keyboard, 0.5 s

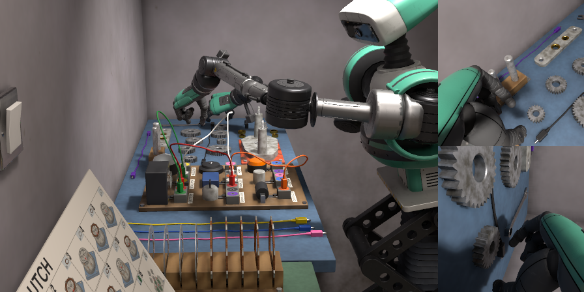R -12 570 2195, -10 65 76, -99 0 -13, 33, tips 15 14 124, 15 80 125, 6 43 74, -10 40 66, -21 39 60. L -76 457 1748, 16 92 35, 91 0 -41, 17, tips 15 -24 124, 16 -68 125, 6 -44 74, -10 -40 66, -21 -39 59. Base. Camera 591, 0 29 96, 100 2 0

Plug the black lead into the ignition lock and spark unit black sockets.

R> f14 x1 L> x1
